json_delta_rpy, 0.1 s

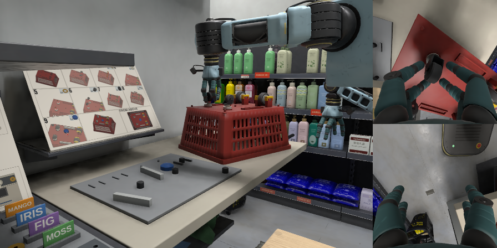R 334 -301 47, 0 0 -100, 0 100 0, 112, tips 19 -66 131, 19 66 131, -19 66 131, -19 -66 131. L 555 200 219, 7 -9 -99, 58 -81 11, 39, tips 18 28 131, 19 -27 131, -19 -15 128, -19 16 128. Base. Camera -363 887 303, 84 -51 -17, -52 -85 0

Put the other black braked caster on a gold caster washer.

{"left": {"position": {"x": 3.7, "y": -2.0, "z": 0.0}, "rotation": {"roll": 0.6, "pitch": 1.0, "yaw": 12.0}, "grip": 0.50, "thumb": {"thumb_x": 0.0, "thumb_y": -2.9, "thumb_z": 0.0}, "index": {"index_x": 0.0, "index_y": 2.9, "index_z": 0.6}, "middle": {"middle_x": 0.0, "middle_y": -1.2, "middle_z": 0.5}, "ring": {"ring_x": 0.0, "ring_y": 1.2, "ring_z": 0.5}}}
